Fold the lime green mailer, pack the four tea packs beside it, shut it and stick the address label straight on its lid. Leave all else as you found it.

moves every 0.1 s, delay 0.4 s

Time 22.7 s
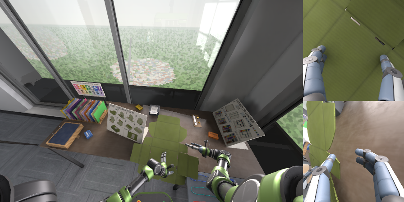C543 R589720348443556560580555524052t500444652i512513647m488513647e583649270 L536731316541570558540544419126t500576645i512426647m488426646e447656241

R459503513495493497500
R466504510497494497500 L499502501499500501500
R477506504500496497500 L499503503493500502500t500495502
R487506499503497498500 L499504505488500503500
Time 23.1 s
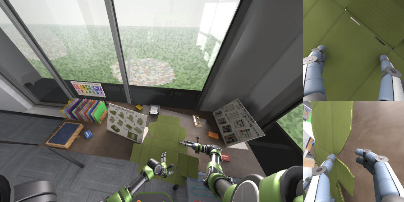C543 R574720353436556552576558531052t500444652i512513647m488513647e579649274 L537731315541570558540544419126t500576645i512426647m488426646e447656241

R494506496504498498500 L499504506486500503500
R496504496 L499504505486500503500
R497504496503499499500 L499505505487500503500
R497503496503499499500 L499505505487500503500
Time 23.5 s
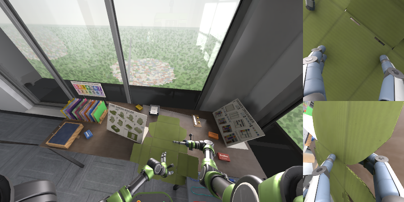C543 R564722356435560546576556534052t500444652i512513647m488513647e577649275 L537731316541574553539538416126t500575645i512426647m488426646e449656243

R497503496503499499500i500500499 L499506504486500503500t500495502
R497503496503499499500m500500499 L499507504486500503500t500495503
R497503495503500499500i500498499 L499508504486499503500m500502501
R497504495504500498500i500496499m500499499 L499509504485499503500
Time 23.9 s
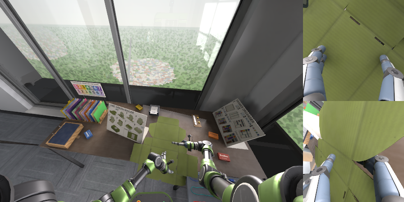C543 R562724355435559547576554537052t500444652i512513647m488513647e576649275 L537732317539583540538525411126t500575645i512426647m488425646e453656249

R496505494505499498500i500494498m500498499 L499511504483499502500
R496506493505499498500i500491498m500497500 L499511503484500502500
R495507492506499498500 L499511502t500496501m500503501
R496505492507496497500
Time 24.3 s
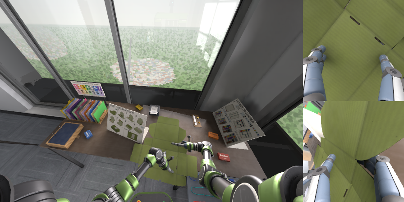C543 R562725354435558549576552540053t500444652i512515647m488514646e576649275 L537733318536589529538514409126t500575646i512426647m488425646e458655255

R496502491510492496500
R497499489512488495500i500500499m500500501 Lm500505502
R497497488514485495500
R498496488515485494500i500500499 Lm500505503
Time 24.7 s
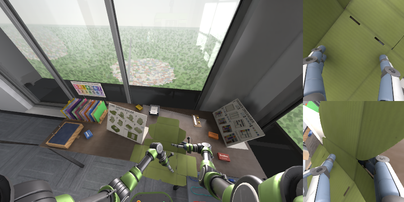C543 R561727353435556551576547545052t500444652i512513647m488513646e576649274 L537734319534593516538502407126t500574646i512426647m488424646e462653262

R498496489516485493500i500496499m500498499 Lm500506503
R498496489517487493500i500491498m500497498 Lt500497501
R498496489519488492500i500487496m500497497
R498497488520489493500i500486496
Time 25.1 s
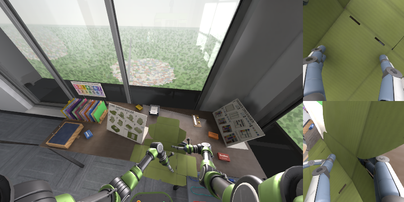C543 R561726350431553549572537559054t500444652i512517647m488514648e577649276 L537734319534593516538502407126t500575646i512426647m488424646e462653262

R497499488521488494500i500485495m500500499 Lm500507502
R497500487520487495500i500485495m500502501 Lm500507503
R497500488520486496500i500486495m500502502
R497500487519485496500i500488495
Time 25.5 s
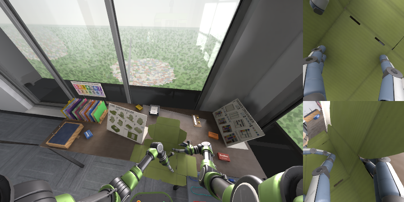C543 R561725347428549549564518575052t500444652i512515647m488511645e575650273 L537734319533593516538503407126t500575645i512426647m488424646e462653262

R497500488517485495500i500492496 Lm500508503
R496500488516485494500i500495497
R495501488515486493500i500498498
R495501488516487493500i500500499 Lm500508503
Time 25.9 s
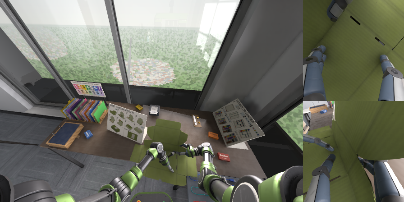C543 R560725344424542550554497584050t500444652i512510646m488513646e575651272 L537734319533593516538503407126t500575645i512426647m488425646e462653262

R494502488517488492500i500500499 Lt500496502
R494502490515492493500i500498499 Lm500509503
R494504493509499494500i500494499
R495506496505503495500i500489498
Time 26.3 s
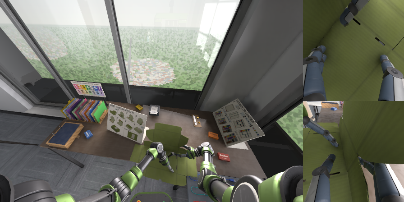C543 R559725340419539544537476590052t500444652i512514646m488513647e574651271 L537734319533593516538503407126t500575645i512426647m488425646e462653262

R496509497505503496500i500488498
R498510498505500496500i500487497
R499509498505499497500i500486496 Lm500510504
R499507498i500485495
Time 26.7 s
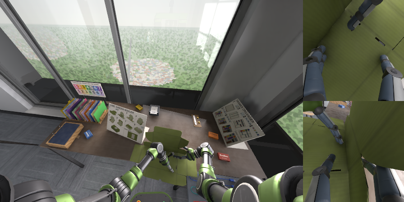C543 R558725339419538544531463588054t500444652i512518647m488513647e570653266 L537734319533593516538503407126t500575645i512426647m488425646e462653262

Ri500485493
R499503498i500487494
Ri500490495
Ri500492495 Lm500511504
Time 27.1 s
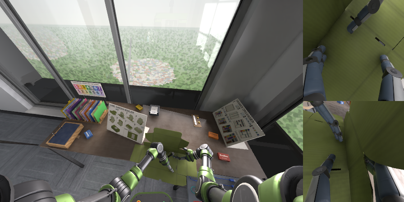C543 R558728339421539547530458585052t500444652i512514648m488513647e570653265 L537734319533593516538503407126t500575645i512426647m488425646e463653262

Ri500494496
Ri500496497 L498508499
Ri500497498 L498506499
R499501499501500499500i500497499 L497504499
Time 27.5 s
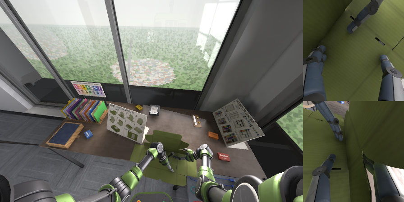C543 R558728339421539547530457585050t500445652i512511646m488513647e570653265 L537734319534593516538503407126t500575645i512426647m488425646e463653262

R495501498 L493503498m500511504
R489501497 L487503497m500511504
R479501496 L478504495
R469501495 L469504493
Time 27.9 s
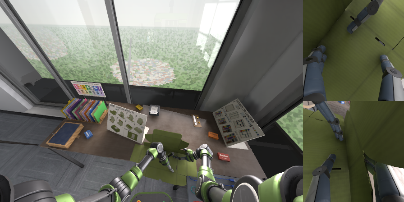C543 R558728339421539547530458586051t500445652i512514646m488513647e570653265 L537734319533593516538503407126t500575645i512426647m488425646e462653262

R462501494 L462505492m500509502
R459501493 L459505492
R459501493 L458505492t500499500m500508502
R460501493 L459505492
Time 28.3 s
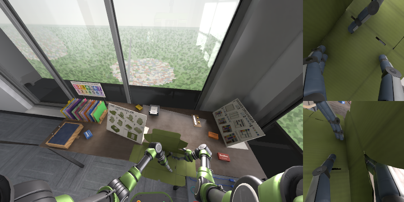C543 R553728338421539546529458586051t500445652i512514646m488513647e566654262 L532734318534593516537503407126t500573646i512426647m488427647e459654259

R463501494 L463505493t500501500m500507502
R468501495 L468505494m500506502
R476501496 L476504495
R484501497 L483504496m500505502
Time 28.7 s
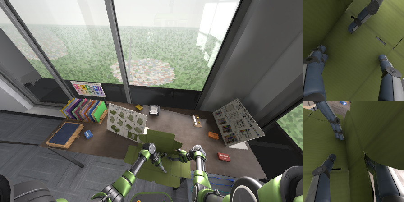C543 R540728336421539547529458586051t500445652i512514646m488513647e562656256 L519734317534593517537503407126t500573646i512426647m488428647e453656253

R491502498 L491505496t500501499
R496502499 L496505497m500504502
hold
Lm500503502
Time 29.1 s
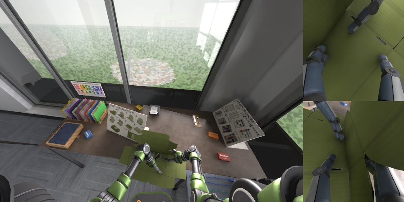C543 R533728335421539547529458586051t500445652i512514646m488513647e560656253 L512734316534593516537503407126t500574646i512426647m488429647e451656249

hold
hold
L498501499t500492500i500509500m500508500
L498497499t500488500i500512500m500511499
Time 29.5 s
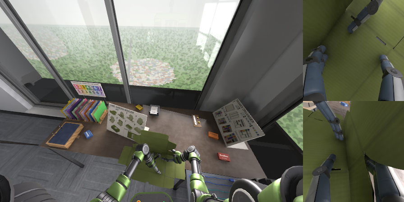C543 R532728335421539547530458586051t500445652i512514646m488513647e560656253 L512734316534593517537503407126t500574646i512426647m488428647e450656249

R499502499 L498491499t500488500i500511500
L499485496499499499500t500489499i500511499m500513500
L499483483504499498500t500489500i500511500m500512500
L499484467509499496500t500489500i500511500m500512500
L497487456513499495500t500488500i500512500m500513500
L494489452516499494500t500495500i500504500m500504500
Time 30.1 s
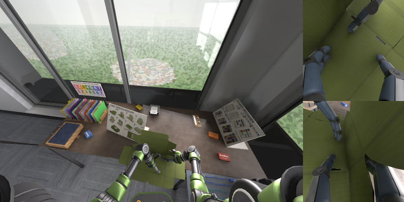C543 R533728335420539546529458586051t500445652i512514646m488513647e560656252 L511732315534593515537501407107t500562646i512438647m488437647e450656248

L488491455518500494500t500484499i500513500m500512500
L483494458520501494500t500498500i500502500m500502500
L479499460521503494500t500488499i500510500m500510500
L477505461522504494500t500504500i500498500m500499500
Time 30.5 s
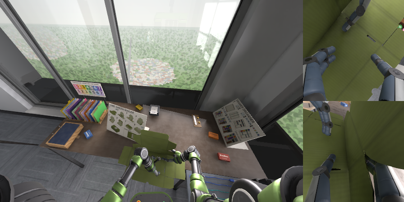C543 R533728335420539546530458586051t500445652i512514646m488513647e560656252 L511728306537590524539509408080t500549646i512452647m488452646e442656232

L478511464522504494500t500504500
L480516470522504495500
L484521478522504495500
L488523487522504495500
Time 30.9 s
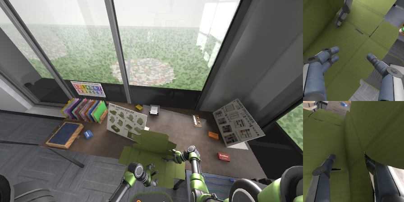C543 R533728335420539547530458586051t500445652i512514646m488513647e560656253 L507726293543580542539526411063t500539645i512460647m488459647e429651215

L493517499521504495500
L498508509521503496500
L501502516520503497500
L504497518518502497500
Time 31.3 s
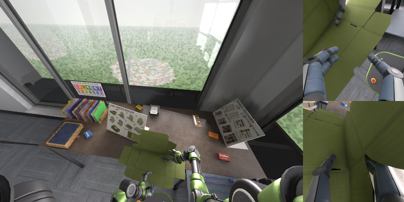C543 R533728335421539547530458586051t500445652i512514646m488513647e560656253 L501731285549565558537544418071t500545645i512456647m488456647e420646207

L504487516512503499500
L504475513506503501500
L504468512501502503500
L505466514498501504500
